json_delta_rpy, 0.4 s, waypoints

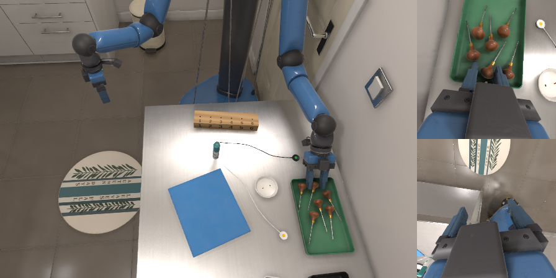R 586 -347 887, 5 -1 -100, -71 -71 -3, 94. L 624 542 825, 60 27 -75, 40 -91 0, 39. Base. Camera 1092 290 1757, -46 -16 -87, -37 93 2

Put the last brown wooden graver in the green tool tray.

{"right": {"position": {"x": 0.0, "y": -0.1, "z": 0.0}}, "left": {"position": {"x": 0.0, "y": 0.0, "z": 5.6}}}
